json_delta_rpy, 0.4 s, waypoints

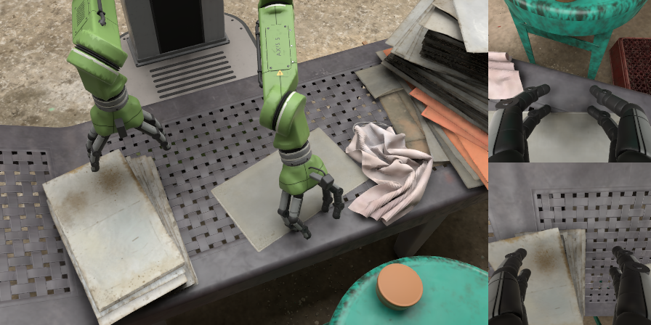R 401 -232 106, 0 0 -100, 0 100 0, 126, tips 18 -74 147, 18 74 147, -18 74 147, -18 -74 147. L 649 84 25, 51 13 -85, 25 -97 0, 60, tips 18 38 147, 18 -38 147, -18 -38 147, -18 38 147. Camera 1022 -214 897, -53 20 -83, 36 93 0

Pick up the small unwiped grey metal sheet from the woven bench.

{"right": {"position": {"x": 0.1, "y": 0.0, "z": -0.2}}, "left": {"position": {"x": -43.9, "y": -18.9, "z": -2.4}, "rotation": {"roll": -0.1, "pitch": -0.1, "yaw": -6.2}, "thumb": {"thumb_x": 0.0, "thumb_y": -0.1, "thumb_z": 0.0}, "index": {"index_x": 0.0, "index_y": 0.4, "index_z": 0.2}, "middle": {"middle_x": 0.0, "middle_y": 0.4, "middle_z": 0.2}, "ring": {"ring_x": 0.0, "ring_y": 0.6, "ring_z": 0.2}}}
